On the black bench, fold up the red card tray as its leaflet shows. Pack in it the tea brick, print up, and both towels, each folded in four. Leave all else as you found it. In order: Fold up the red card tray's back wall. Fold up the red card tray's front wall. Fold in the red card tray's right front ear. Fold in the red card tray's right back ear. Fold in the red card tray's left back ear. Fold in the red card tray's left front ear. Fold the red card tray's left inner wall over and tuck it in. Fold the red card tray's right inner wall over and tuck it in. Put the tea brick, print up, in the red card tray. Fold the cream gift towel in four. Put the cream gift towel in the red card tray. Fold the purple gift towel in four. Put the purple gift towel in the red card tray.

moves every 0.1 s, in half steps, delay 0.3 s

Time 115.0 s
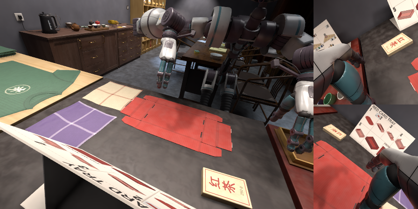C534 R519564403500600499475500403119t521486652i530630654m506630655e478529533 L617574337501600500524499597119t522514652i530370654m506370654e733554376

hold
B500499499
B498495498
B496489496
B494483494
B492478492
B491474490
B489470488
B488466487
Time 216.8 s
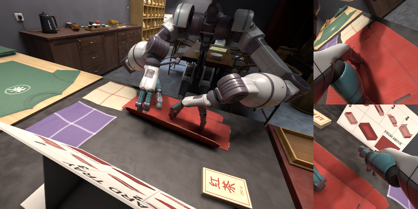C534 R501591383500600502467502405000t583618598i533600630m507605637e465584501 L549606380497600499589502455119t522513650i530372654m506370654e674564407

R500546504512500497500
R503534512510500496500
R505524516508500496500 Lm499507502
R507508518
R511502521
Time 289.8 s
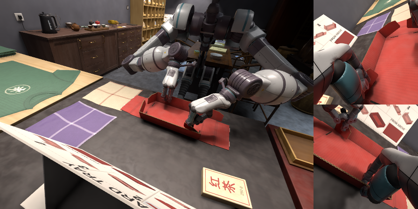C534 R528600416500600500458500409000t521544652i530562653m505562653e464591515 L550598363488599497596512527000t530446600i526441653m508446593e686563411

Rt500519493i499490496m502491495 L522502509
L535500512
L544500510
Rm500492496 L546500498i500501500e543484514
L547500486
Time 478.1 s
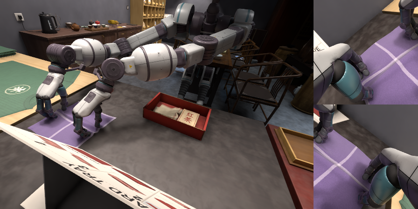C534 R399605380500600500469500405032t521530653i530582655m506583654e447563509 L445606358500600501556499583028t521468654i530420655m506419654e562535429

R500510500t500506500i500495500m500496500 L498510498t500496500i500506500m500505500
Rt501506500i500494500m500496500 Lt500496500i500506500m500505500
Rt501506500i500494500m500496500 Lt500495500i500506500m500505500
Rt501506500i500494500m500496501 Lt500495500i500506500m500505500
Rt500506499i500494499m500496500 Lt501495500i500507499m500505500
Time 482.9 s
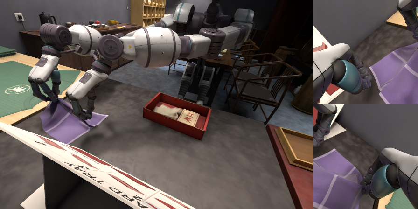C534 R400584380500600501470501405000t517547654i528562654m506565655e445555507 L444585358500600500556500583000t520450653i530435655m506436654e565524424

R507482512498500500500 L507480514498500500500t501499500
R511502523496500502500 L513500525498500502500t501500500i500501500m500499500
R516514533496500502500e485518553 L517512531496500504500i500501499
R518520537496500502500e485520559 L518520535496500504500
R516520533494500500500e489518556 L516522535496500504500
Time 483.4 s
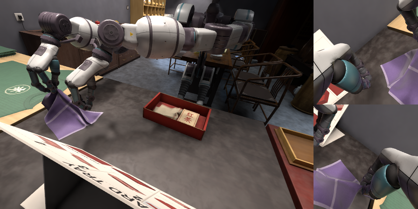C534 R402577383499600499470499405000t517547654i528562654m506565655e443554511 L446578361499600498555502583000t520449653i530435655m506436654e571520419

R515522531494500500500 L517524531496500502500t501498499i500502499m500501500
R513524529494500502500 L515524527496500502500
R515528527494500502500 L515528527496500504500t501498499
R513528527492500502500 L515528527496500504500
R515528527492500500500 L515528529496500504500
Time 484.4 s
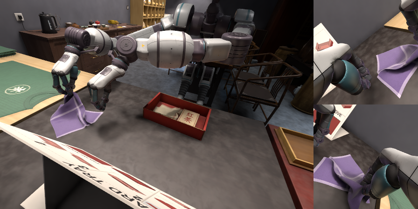C534 R409589397495599488470487406000t517547654i528562654m506566655e439564537 L453589375492599489555514583000t520449652i531436654m506437654e588526409

R513526527492500502500 L513526527494500504500
R515528527492500502500 L515526527494500504500
R513528529492500502500 L515528527494500504500
R513526529494500502500 L515528527494500504500
R513524527494500502500 L513526527494500504500e512512497
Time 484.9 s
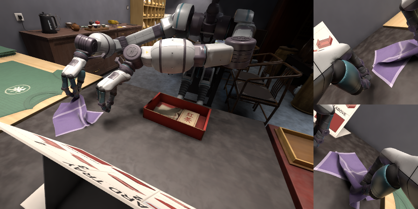C534 R412595403494598481471480407000t517547654i528562654m506566655e439566549 L456596381489598483554521582000t520449652i531436654m506437654e592530407

R511520523494500502500 L513520523496500504500
R509518518494500502500 L509514518496500504500
R507512512 L507514512
R504506506498500500500 L504508508
hold
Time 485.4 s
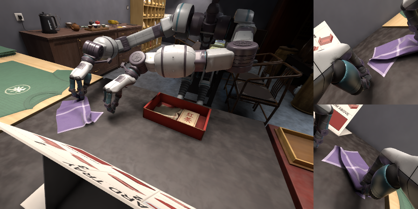C534 R415600409492597475471474408000t517547654i528562654m506566655e440567560 L460601387485596478553527580000t520449652i531436654m506437654e595533406

hold
R500500500
hold
hold
hold
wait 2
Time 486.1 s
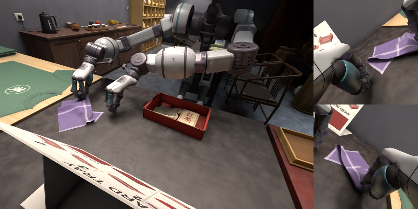C534 R415601410492596474471473408000t517547654i528561654m506566655e440567561 L460602388485596477553527580000t520449653i531435654m506437655e596534406

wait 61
Lt501497500
hold
hold
Lt501498499
hold
hold
hold
hold
hold
hold
hold
hold
hold
hold
hold
hold
hold
hold
hold
hold
Lt502497499i499503499
hold
Li499502499
hold
Lt501498500
hold
Li500502500
L492500500i500501500m500500499
L478500497502502498500t501502500i500498500m500497500
L460502494506504496500t501506500i500494500m500493500
L446500491508504494500t501507500i500493500m500493500
L442502491508504494500i500495500m500495500e446518531
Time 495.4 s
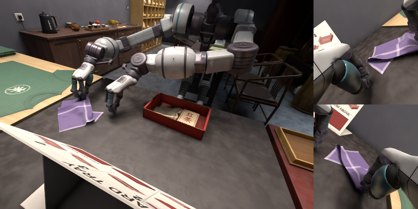C534 R415601410492596475471473408000t517547654i528561654m506566655e440567561 L459602387485596478553527580000t520449653i530435655m506436654e594534406

L448502492508504494500i500498500e452524532
L460510490508502494500t500500501
L470510491508502494500i500501500
L482512495506502496500
L492506498
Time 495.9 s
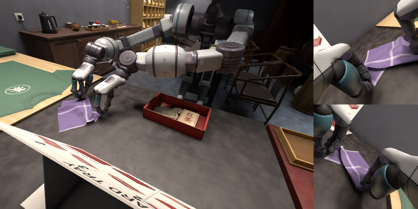C534 R415601410492596475471473408000t517547654i528561654m506566655e440567561 L446603385490599486557517580007t521456653i530428655m506429654e582537414

hold
L500500500
hold
hold
hold
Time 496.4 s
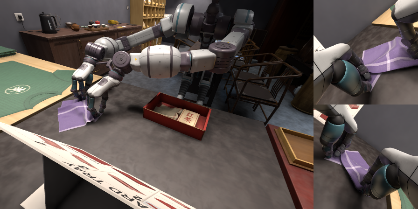C534 R415601410492596475471473408000t517547654i528561654m506566655e440567561 L444605385492599489558514580006t521455654i530429655m506429654e579538416

hold
L500502500
L500504500
L500506500
L500506498
Lt501500499
hold
L498506498
hold
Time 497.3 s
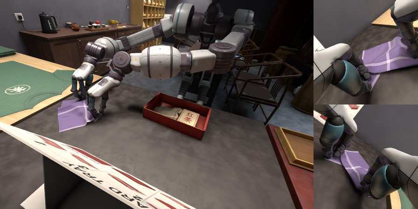C534 R415601410492596474471473408000t517547654i528561654m506566655e440567561 L444605385492599489558514580005t521455653i530429655m506429654e579538416

Lt500501500
Lt500502501
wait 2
L500506500t501502501
L504506502
L508506506
L514506511t501503501
L517508517t500505501
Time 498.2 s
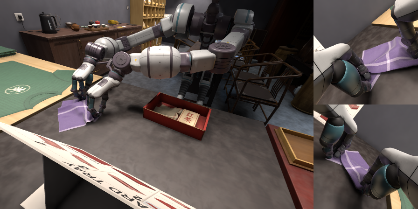C534 R415601410492596474471473408000t517547654i528561654m506566655e440567561 L444605385492599489558514580005t521454653i530429655m506429654e579539416

L519508519
L521508519
L523508519t499507502
L523510521t499507502
L523510519t499508502
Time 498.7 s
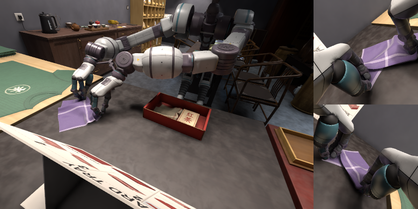C534 R415601410492596474471473408000t517547654i528561654m506566655e440567561 L448605389491599489558514580003t522453652i530429655m506429654e583539413

L521512519t498508502
L519512517t498509502
L515510515t498510502
L512510509
Lt498510503
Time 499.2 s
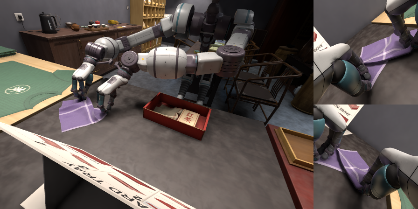C534 R415601410492596474471473408000t517547654i528561654m506566655e440567561 L452605393491599489558514580003t522452652i530429655m506429654e588540411

L502512502t499510502
Lt499510502
Lt499510502
hold
hold
hold
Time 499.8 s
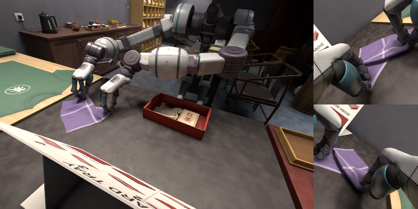C534 R415601410492596474471473408000t517547654i528561654m506566655e440567561 L454605395491599489558514580006t521456653i530429655m506429654e589540410

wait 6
Lt499510502
hold
hold
hold
hold
hold
Lt500510502
Li500499500m500499500
L502504500t500514502i500495500m500496500
L500492502t500519502i500492500m500492500
L500478500t500522501i500490500m500490500
L500462500t500520499i500489500m500489500e500474494
L493454486502502498500t500506498i500489500m500489500
L477454469506504494500i500489500m500489500
L464470450510504490500t500500499i500489500m500489500
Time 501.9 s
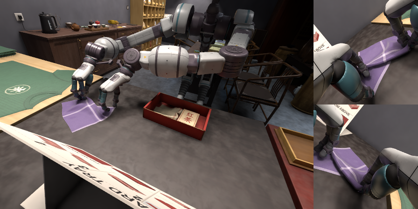C534 R415601410492596475471473408000t517547654i528561654m506566655e440567561 L454600395492599489558514580044t521481654i530416654m506416654e589538409

L457482442510504490500t500503500i500491500m500491500
L457496442508502492500t500503500
L458502448506502494500e442490539
L466504458504502496500
L474506467502502498500
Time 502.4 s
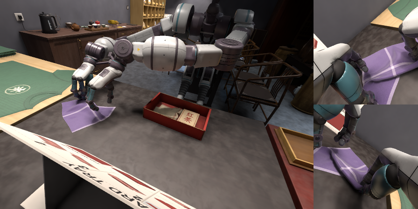C534 R415601410492596475471473408000t517547654i528561654m506566655e440567561 L446595384499600497561503579059t521482653i530403655m506402654e579533415

L483506479502500500500
hold
hold
hold
hold
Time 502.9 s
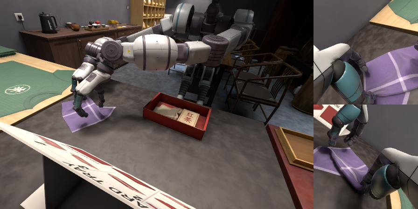C534 R415601410492596475471473408000t517547654i528561654m506566655e440567561 L440596377501600501562499578059t521482653i530402655m506402654e570532422

hold
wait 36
L500502500
L502512502500504500500
L506524504500506500500
L508530504500508500500
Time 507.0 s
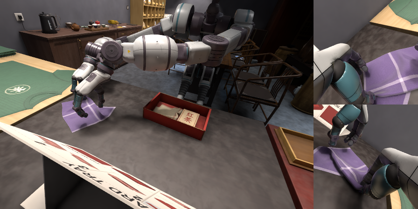C534 R415601410492596475471473408000t517547654i528561654m506566655e440567561 L441596377501600500562500578059t521482653i530402655m506402654e570532422

L508530502500508500500
L506530502500508500500
L506530504500508500500
hold
L502506500
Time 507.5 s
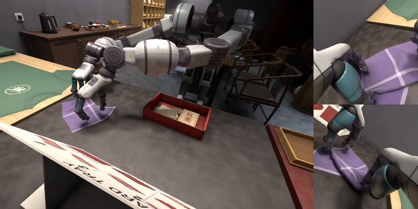C534 R415601410492596474471473408000t517547654i528561654m506566655e440567561 L442601378501600500566500575059t521482653i530402655m506402654e573537420

hold
hold
hold
hold
L500502500
L500504500
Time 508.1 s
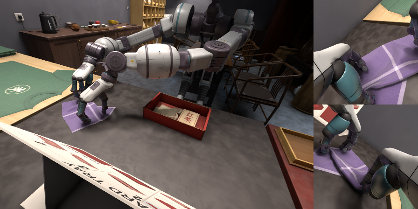C534 R415601410492596475471473408000t517547654i528561654m506566655e440567561 L442605378501600500568500573059t521482653i530402655m506402654e573538420

L500508500
L500508500
L500508502
L500506502
L500508500
hold
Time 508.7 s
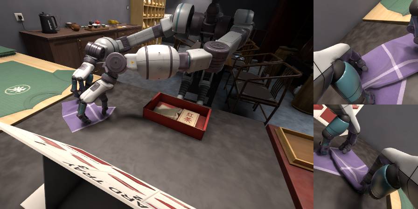C534 R415601410492596475471473408000t517547654i528561654m506566655e440567561 L442606378501600500568500573060t521482653i530402655m506402654e573539420

L500508500
hold
Lm500500501
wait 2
Lt501500501
hold
Lm500501501
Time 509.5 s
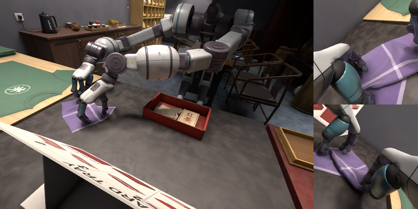C534 R415601410492596474471473408000t517547654i528561654m506566655e440567561 L442606378500600500568500573060t521482653i530402655m506402655e573539420

Lt500496500i500504500m500504500
Lt500495500i500505500m500505500
L500508500i500505500m500506500
Lt500495500i500505500m500505500
Lt500495500i500505500m500505500
Lt500495500i500505500m500505500
Lt501494499i500505500m500505500
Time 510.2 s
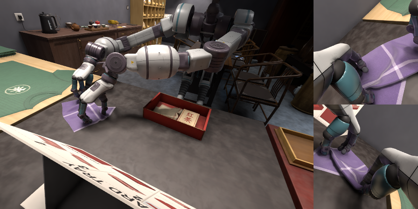C534 R415601410492596474471473408000t517547654i528561654m506566655e440567561 L442606378501600500568499573051t521479654i530408655m506408655e573539421

Lt501494499i500505500m500505500
Lt500494500i500505500m500505500
Lt500496500i500505500m500505500
Lt500496500i500505500m500505500
Lt500495500i500505500m500505500
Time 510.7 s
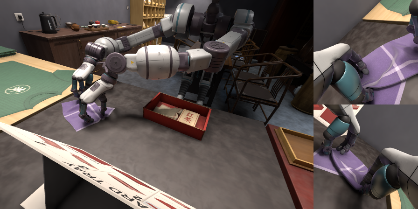C534 R415601410492596474471473408000t517547654i528561654m506566655e440567561 L442606378500600500568500573037t521473653i530415655m506416654e573539420

Lt500495500i500505500m500505500
L500510500t500495500i500505500m500505500
Lt500494500i500506500m500505500
L500508500t500494500i500506500m500505500
Lt500494500i500506500m500505500
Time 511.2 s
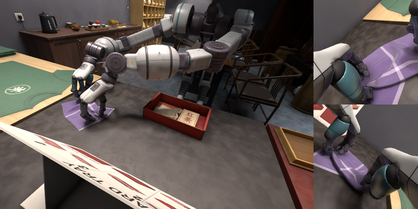C534 R415601410492596474471473408000t517547654i528561654m506566655e440567561 L442606378500600500568500573025t521468653i530422655m506424654e573539420

Lt500494500i500506500m500505500
Lt500493500i500506500m500505500
Lt500493500i500507500m500505500
Lt501493500i500507500m500505500
Lt501492500i500507499m500505500
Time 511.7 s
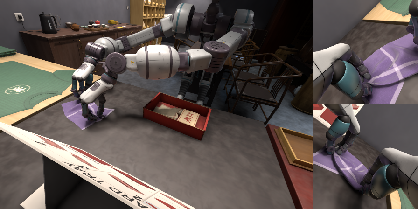C534 R415601410492596474471473408000t517547654i528561654m506566655e440567561 L442606378500600500568500573007t521460654i530432655m506433655e573539420

Lt500492499m500505500
Lt500495499m500501500
Lt501485496i499510497m500505498
Lt502477492i499514494m501507496
L500508498t503472490i499517493m501509495
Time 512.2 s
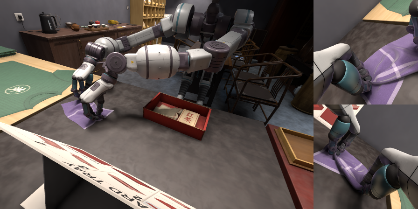C534 R415601410492596474471473408000t517547654i528561654m506566655e440567561 L442606378501600500568500573000t521457655i530436655m506437655e573539420

Lt503473490
hold
L500508500
hold
hold
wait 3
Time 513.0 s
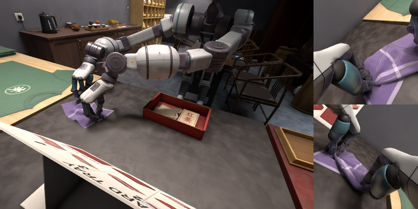C534 R415601410492596474471473408000t517547654i528561654m506566655e440567561 L443606378500600500568500573000t522456654i532438655m506438654e573539420

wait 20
R494494496502500500500 L500500500
R490486492504500498500 L500492500
R487478487506498498500 L498480500
R487474485508498498500 L498468500
R489468481508498498500 L500460500
R491466480508498496500 L504460498
R493468478510498496500 L506464494500498500500
R493470476510500496500 L506466492
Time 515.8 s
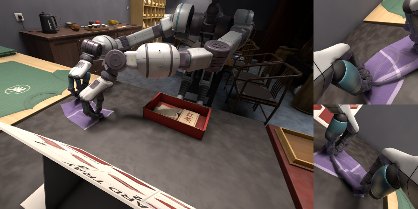C534 R412596407493598479472478407000t517547654i528561654m506566655e439565555 L442600378501600500568500573000t522455654i532438655m506440654e574536419

R493470476510500498500 L508466492500496500500
R493470476510498498500 L508464492e508478490
R493468478510498498500 L508462492500496500500e508472490
R493468478508498496500 L510462492
R493470478508498496500 L510466492502496500500
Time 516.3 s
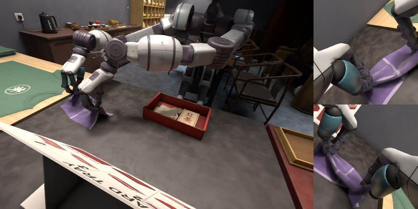C534 R411589402496599487472486405000t517547654i528561654m506566655e438563543 L444592377500600500567500574000t522455654i532438655m506440654e576532417

R491468476508498498500 L510466490502496500500
R493468476508498498500 L510466490500496500500
R493470478508498498500 L512466491500496500500
R493472480508498498500 L512468493500496500500
R495474482506498500500 L510472492
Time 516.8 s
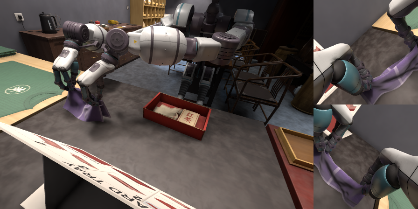C534 R409581397499600494474494404000t517547654i528561654m506566655e439559531 L446583375500600501565500576000t522455654i532438655m506440654e578527415

R495478486504498500500 L508478494500498498500
R496486490504498500500 L506484494
R498494494 L504492498500498500500
hold
hold
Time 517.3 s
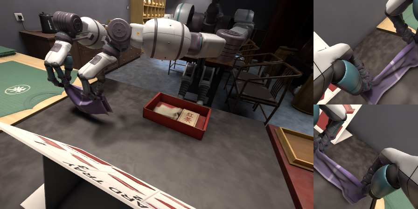C534 R408575392500600500476500403000t517547654i528562654m506566655e440556522 L449576373500600500563499578000t522455654i532438655m506440654e580524413

hold
R498500502
hold
hold
hold
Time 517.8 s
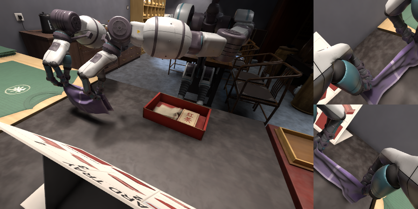C534 R408574392500600501476501403000t517547654i528562654m506566655e440555521 L449575373500600500562500578000t522455654i532438655m506440654e580524413

hold
hold
hold
hold
hold
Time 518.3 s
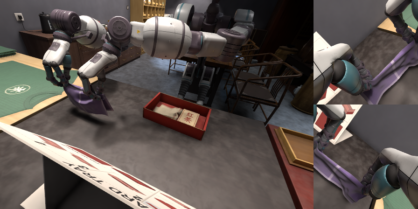C534 R408574392500600501476501403000t517547654i528562654m506566655e440555521 L449575373500600500562500578000t522455654i532438655m506440654e580524413

hold
hold
hold
hold
hold
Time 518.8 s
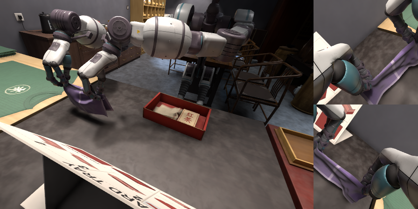C534 R408574392500600501476501403000t517547654i528562654m506566655e440555521 L449575373500600500562500578000t522455654i532438655m506440654e580524413

R502508504 L502506504
R506514510 L505512512
R509522518498500500500e494508532 L511520521498500500500
R513520527496500502500e492508544 L515520527496500502500e527508483
R516522533494500502500e491512554 L516520533496500504500e531508481
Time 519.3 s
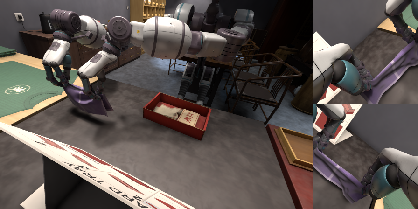C534 R408575392500600501476501403000t517547654i528562654m506566655e440556522 L449576373500600500562500578000t522455654i532438655m506440654e581525413

R516518535492500502500 L516518533496500506500
R516520533492500502500 L516520533496502506500
R514522533492500502500 L517522531494502504500
R515524531492498500500 L517524531494500504500
R514524533492498500500 L517524531494500504500
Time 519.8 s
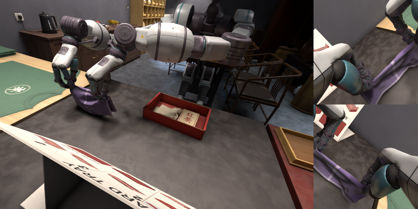C534 R412580399498600496475496403000t517547654i528561654m506566655e438559535 L453581380497600496562505579000t522454654i532438655m506440654e588528409

R515524531492500502500 L517526531494500504500
R515524531492500502500 L515526529494500504500e520514493
R515526531492500502500 L515526529496500504500e520510493
R513528531494500502500 L515526527496500504500
R513528529494500502500 L515528527496500504500
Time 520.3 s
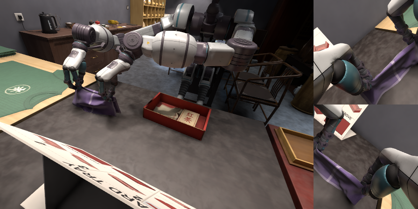C534 R416587407496599488476488404000t517547654i528561654m506566655e437561549 L457587388493599490562513578000t522454654i532438655m506440654e594532406

R513528527494500500500 L515530529496500504500
R513530527492500500500 L515530527494500504500
R513528529492500502500 L515528527494500504500
R513528529492500502500 L515528527496500504500e514516497
R513526529494500502500 L515526527496500504500
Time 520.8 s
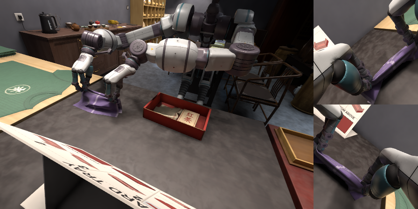C534 R419593414495599483476483404000t517547654i528561654m506566655e437561561 L460593395489598486561518577000t522454654i532438655m506440654e598537405

R513526527494500502500 L513524527496500504500
R511522525 L511522525496500504500
R509518520496498500500 L509518518
R505512514 L507512512498502502500
R504506508498500500500 L506506506498500500500
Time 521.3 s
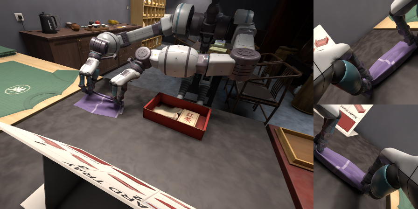C534 R422599420493597477476476406000t517547654i528561654m506566655e438559572 L463600401485597482560524576000t522454654i532438655m506440654e600542405

hold
hold
hold
hold
hold
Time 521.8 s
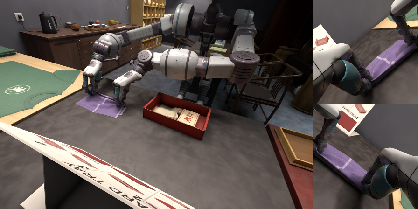C534 R423601423493597476476475406000t517547654i528561654m506566655e438558575 L464602403484597480560526576000t522454654i532438655m506440654e601543405

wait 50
R500502504494502502500 L502502502496500504500
R502502508488504503500 L504502506490498508500
R505504514482506505500 L507506514485494511500e504512502
R507502516478508507500 L509504518481492513500e500514504
R509504518476508507500 L511506519479492515500e500518506
R511504519476506507500 L511506519479492515500
